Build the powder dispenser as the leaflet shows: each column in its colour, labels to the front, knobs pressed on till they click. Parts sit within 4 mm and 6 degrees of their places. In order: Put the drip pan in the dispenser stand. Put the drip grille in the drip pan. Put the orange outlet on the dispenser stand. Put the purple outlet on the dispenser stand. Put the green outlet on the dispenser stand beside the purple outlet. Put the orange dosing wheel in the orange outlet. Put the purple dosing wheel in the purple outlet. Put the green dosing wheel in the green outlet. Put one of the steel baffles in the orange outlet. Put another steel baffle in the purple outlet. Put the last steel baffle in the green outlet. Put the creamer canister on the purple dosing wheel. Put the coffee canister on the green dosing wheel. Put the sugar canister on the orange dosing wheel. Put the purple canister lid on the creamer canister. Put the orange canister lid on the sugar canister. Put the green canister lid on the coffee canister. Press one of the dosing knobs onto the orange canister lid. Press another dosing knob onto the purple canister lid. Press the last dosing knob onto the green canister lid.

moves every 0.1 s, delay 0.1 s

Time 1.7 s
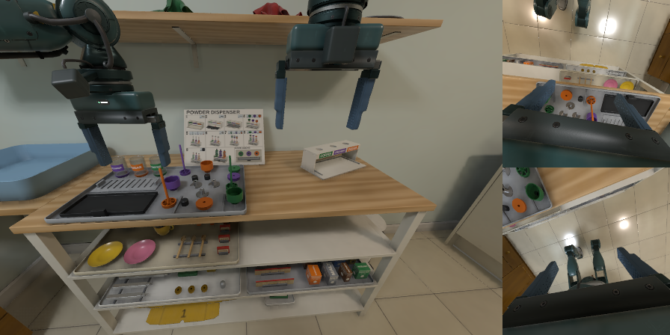C526 R526514322500600500600500498110e576477269 L442534327499600500400499502110e395493270 E501526

hold
R500498500 L500498500
R500494500e500494500 L500494500e500494500
R500488500e500487500 L500487500e500487500
R500481500e500481500 L500481500e500481500
R500476500e499479500 L500476500e501478500
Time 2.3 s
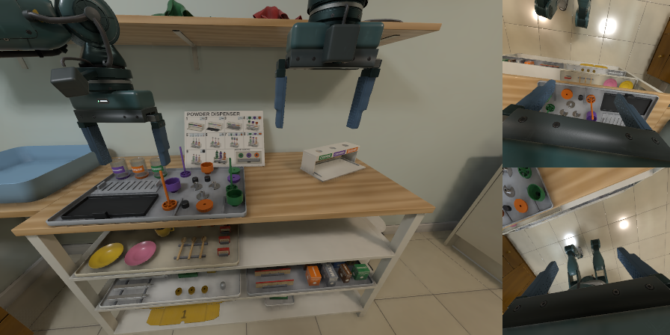C526 R526514322500600500600500498110e576478269 L442534327499600500400499502110e395494270 E501526

R500473500e498478500 L500473500e501477500
R500476500e499478500 L500476500e501478500
R500478500e500479500 L500479500e500479500
R500479500e500479500 L500480500e500479500
R500480500e501479500 L500480500e500479500
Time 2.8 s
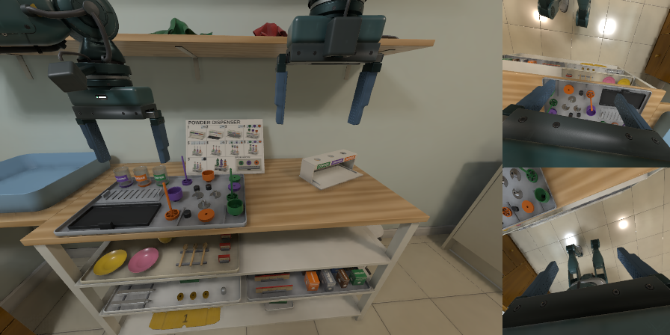C526 R526512322500600500600500498110e575478269 L442532327499600500400499502110e395494270 E501526

R500480500e501479500 L500479500e500479500
R500480500e500479500 L500479500e500479500
R500479500e500479500 L500479500e500479500
R500479500e500479500 L500479500e500479500
R500480500e500479500 L500480500e500479500
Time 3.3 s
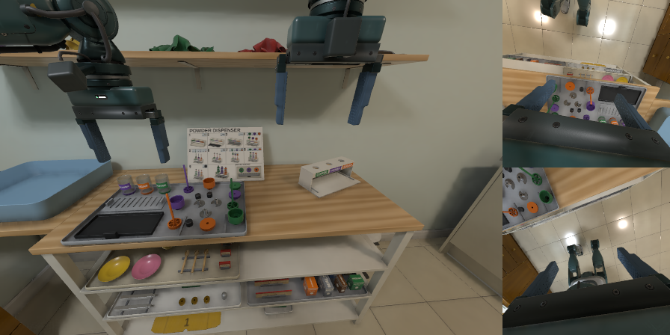C526 R526512322500600500600500498110e575478269 L442532327499600500400499502110e395494270 E501526

R500480500e500479500 L500480500e500479500
R500479500e500479500 L500479500e500479500
R500479500e500479500 L500479500e500479500
R500481500e501479500 L500481500e499480500
R500485500e502479500 L500485500e498481501
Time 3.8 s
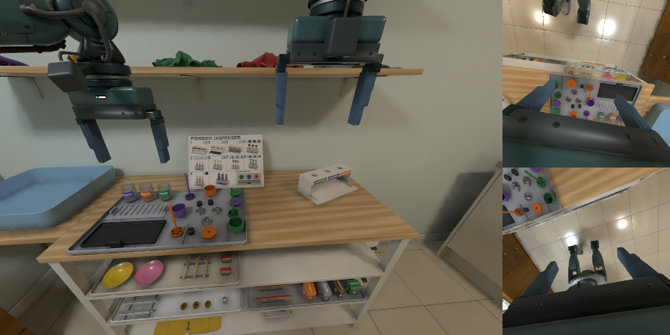C526 R526513322500600500600500498110e575478269 L442532327499600500400499502110e395494270 E501526

R500491500e502486500 L500491500e498487500
hold
hold
hold
hold
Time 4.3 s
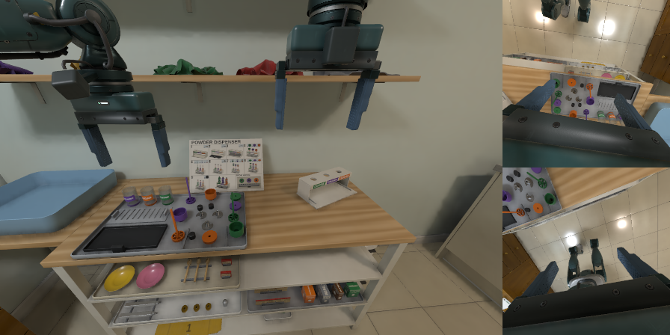C526 R526514322500600500600500498110e576477269 L442534327499600500400499502110e395493270 E501526

hold
L500500500
L500502500499499499500
L500507500498497496500
L499512500497494493500e487516504
L498517499496492490500e481524505
L496521498494489488500e478530504
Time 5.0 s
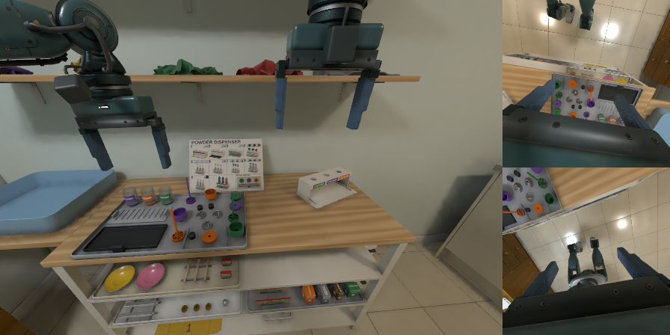C526 R525514322500600500600500498110e576477269 L442537327505600497400504498110e392496271 E501526

L494524496493486486500e476535501
L492525495491483485500e473540497
R500500500 L489526494490480484500e472544492
L485527492489476483500e472546485
L481528490487473484500e473547477
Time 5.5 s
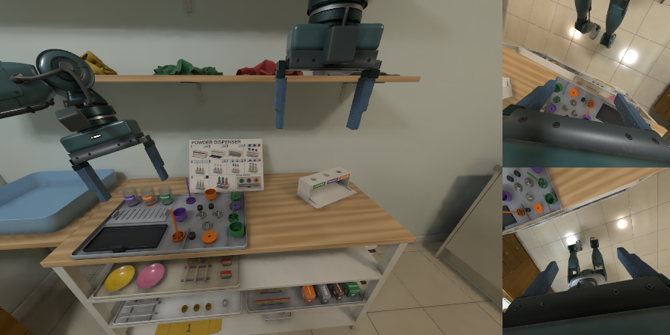C526 R526514322500600500600500498110e576477268 L439549325531594489409527469110e379515270 E501526

L477526487486471485500e476545471
L473525485485470487500e479540464
L470523483485469489500e481536456
L468521481485468491500
L466519479485468493500
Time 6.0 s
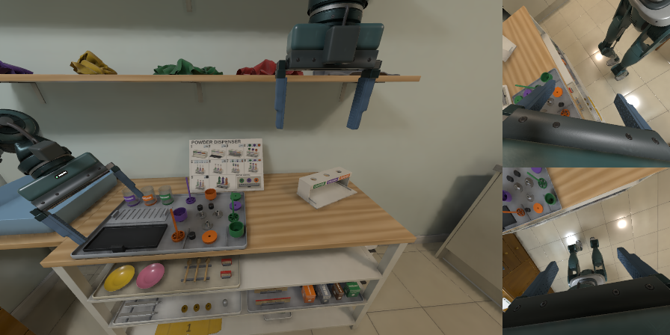C526 R526514322500600500600500498110e576477268 L426563318559580492447532422110e367537253 E501526

L467515478486470495500
Re500500500 L469513478486472497500e499506453
L471509479487475498500e501499457
Re501499500 L474507480489478499500e503494462
L479504482491481500500e505494468
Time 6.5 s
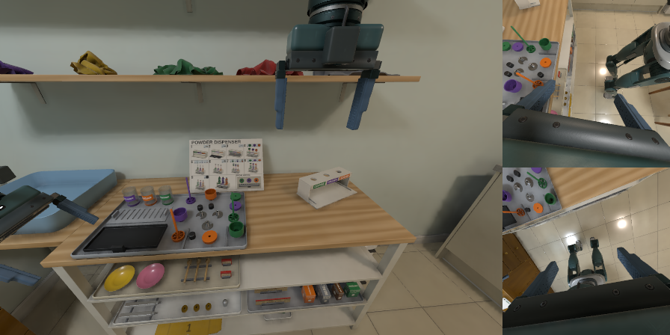C526 R526515322500600500600500498110e576477269 L409571306566575508498512401110e365543228 E501526

L483503485492485501500e505493475
L488501489495489501500e504494482
L493501493497493501500e503495489
L497500497
hold
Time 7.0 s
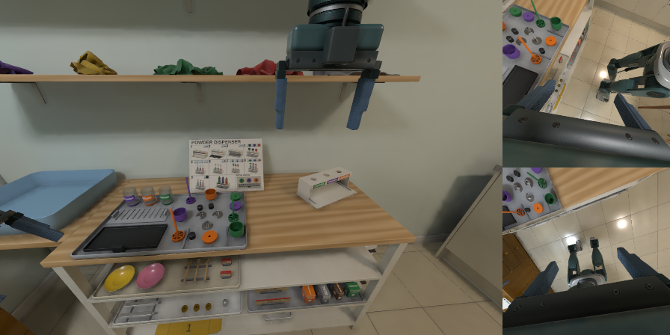C526 R526514322500600500600500498110e576477269 L401572299563576516523501403110e367540216 E501526

hold
hold
hold
B503498498
B508494493
B516488485
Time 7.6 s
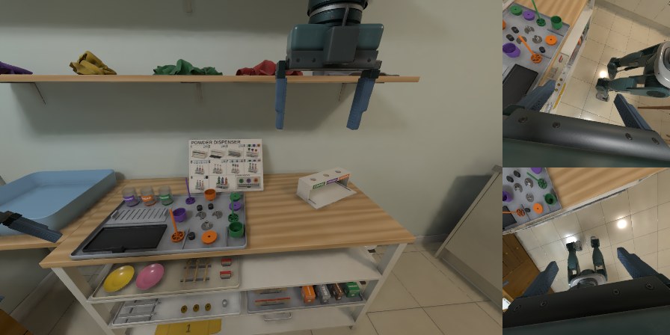C526 R526514322500600500600500498110e576477269 L401572299563576516524501403110e367540216 E501526

B525482478
B532476471
B538471466
B543467462
B547465458
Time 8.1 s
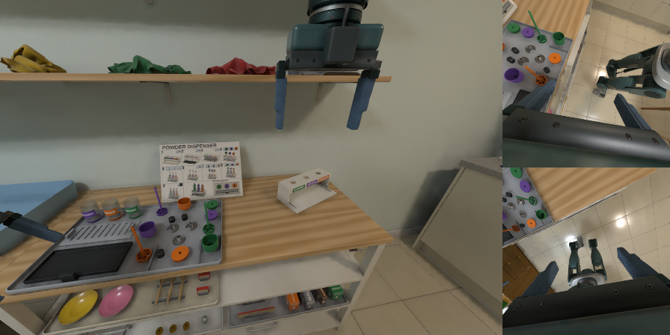C526 R526514322500600500600500498110e574477267 L401572299563576516524500403110e366540212 E501526

B550462455
B551460453
B552460453
B551461454
B549463456
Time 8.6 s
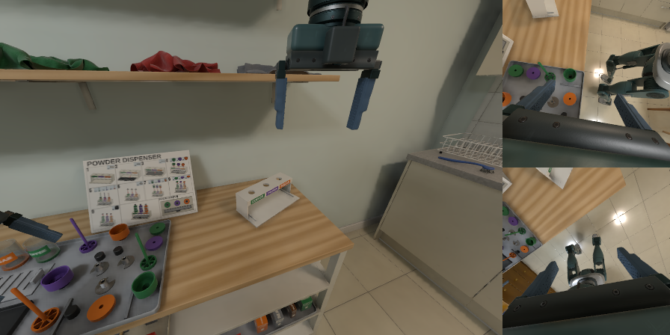C526 R526514322500600500600500498110e573477267 L401572299562577515524500403110e365540211 E501526

B545465459
B541468462
B536472467
B530478473
B523484480
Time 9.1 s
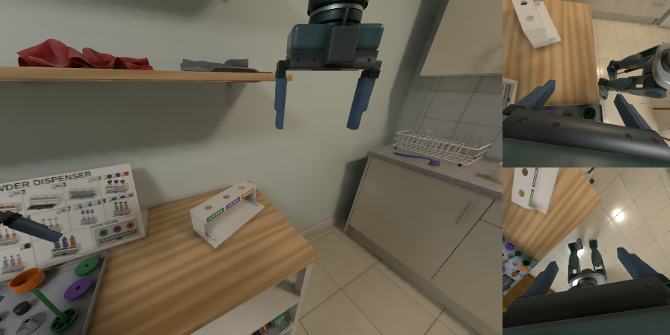C526 R526514322500600500600500498110e574477267 L401572299562577515524500403110e366540213 E501527

B515489487
B507495494
hold
hold
hold
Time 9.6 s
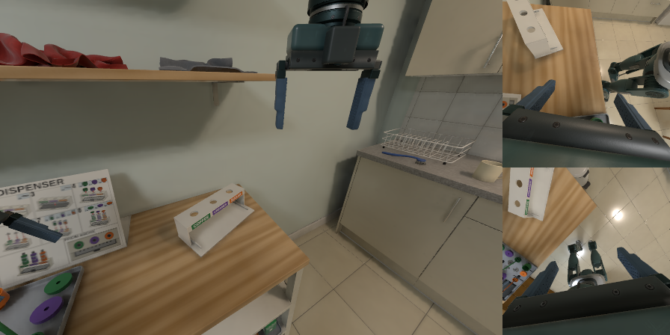C526 R526514322500600500600500498110e576477269 L401572299562577515524500403110e367540216 E501526

hold
hold
hold
hold
R516500500
R533500499
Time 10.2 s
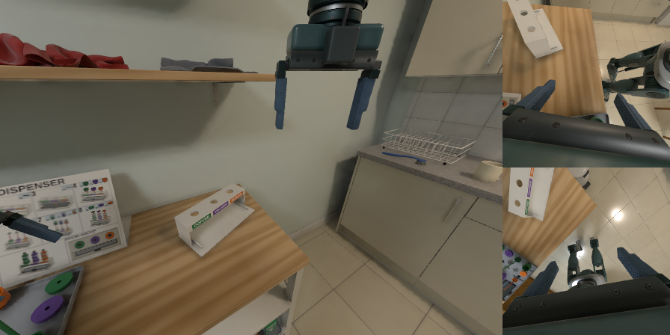C526 R526514322500600500600500498110e576477269 L401572299562577516524500403110e367540216 E501526

R548500498e538513495
R554500499e540515493
R556500499e537514490
R554500498e531512487
R547500498e526511489
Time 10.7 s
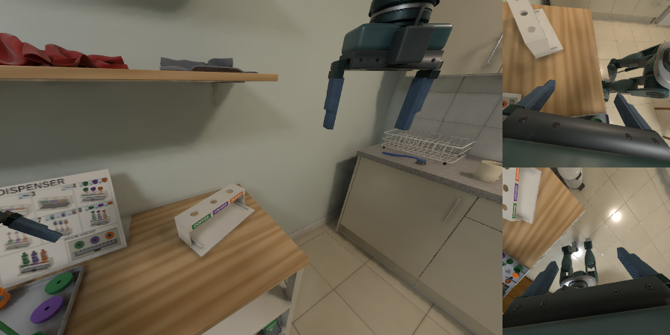C526 R549514321500600500600500498110e593483265 L401572299562577516524500403110e367540216 E501526

R538500499e519509491
R521500500
R507500500
R500500500
hold
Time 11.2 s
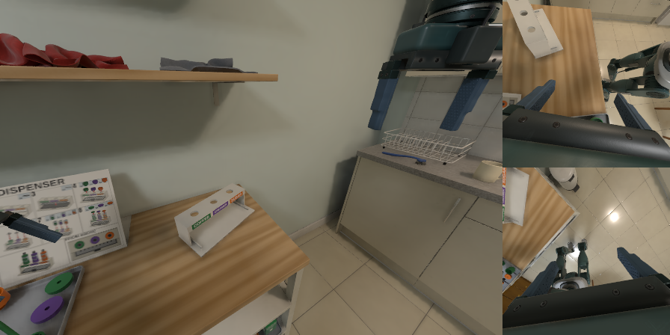C526 R565514321500600500600500498110e602487261 L401572299562577516524500403110e367540216 E501526

E502500
E519500
E549500
E582500
E604500
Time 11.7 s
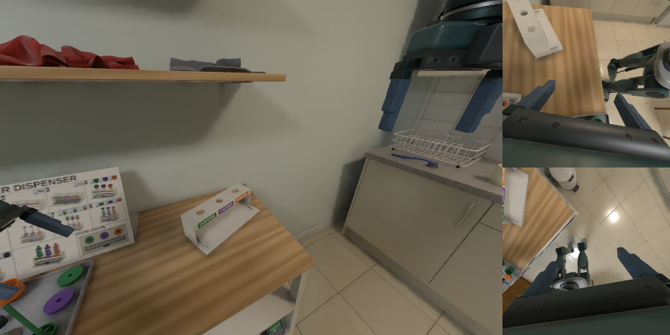C526 R571514316500600500600500492110e604487254 L406572305563577511517500402110e367540224 E505526

E606501
E587501
hold
hold
hold
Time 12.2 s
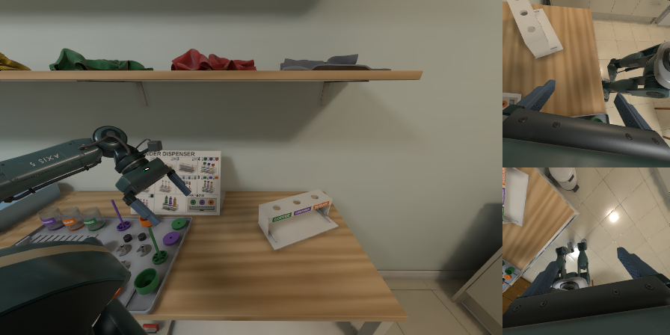C526 R603514274500600500585500447110e604487204 L452572340562577481470500405110e380540286 E532527

hold
hold
hold
hold
L488505508500495500500
L474510516500489500460
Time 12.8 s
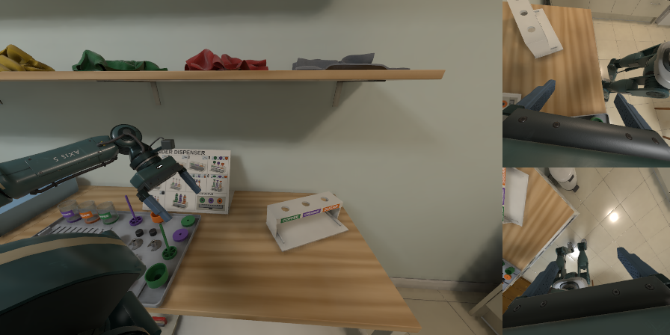C526 R604514271500600500583500444110e603487201 L455572341561577479468500405110e381540290 E534527

L461514522499484500460
L455516524500482500460
L451517524500480500462
L449517523500480500500e496502483
L448517520500480500500
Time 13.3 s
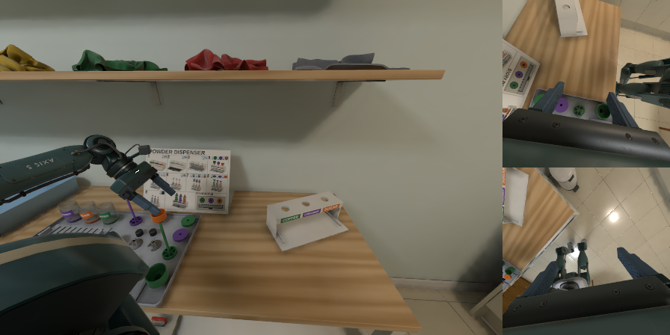C526 R604514271500600500583500444110e603487201 L433580353565576498498500400075e379538281 E534527

L447517518500480500500
L447518514500480501500
L446518511500481501500
L445517508500481501500
L445517505500480500500
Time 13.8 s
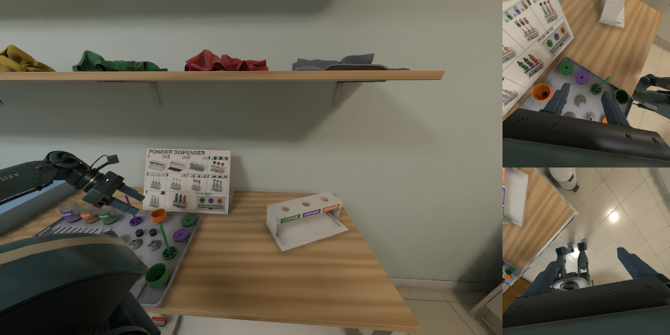C526 R604515271500600500583500444110e603487201 L405589361561576521533500405060e378539275 E534527

L445517500500480500500e498508488
L445518496500480500500e499508485
L445518492500480501500
L446518488500480501500
L447517485500480500500
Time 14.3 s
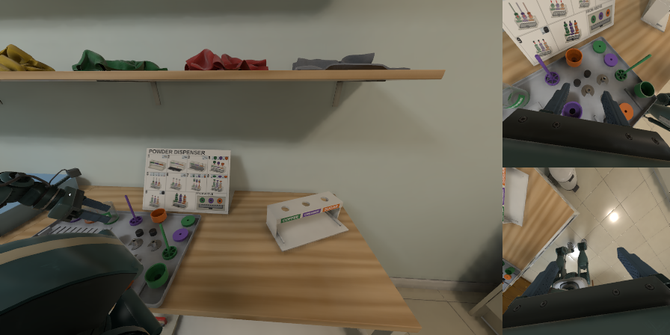C526 R604514271500600500583500444110e603487201 L376598359549577541564500423060e377541269 E534527

L448517482500480500500
L450517478500481500500
L451518474500480500500
L452518471500480500500
L454517469500480501500
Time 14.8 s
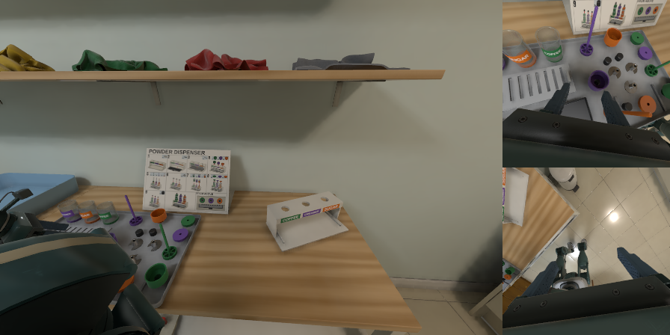C526 R604514271500600500583500444110e603487201 L350607348532576556587499451060e377545261 E534527

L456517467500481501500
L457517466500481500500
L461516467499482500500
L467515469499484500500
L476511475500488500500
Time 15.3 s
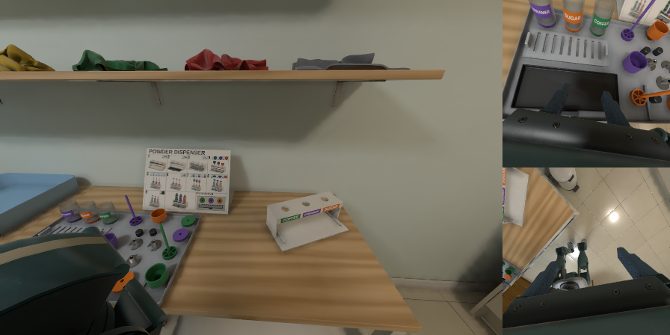C526 R604514271500600500583500444110e603487201 L328615331512577563598500482060e378550253 E534527

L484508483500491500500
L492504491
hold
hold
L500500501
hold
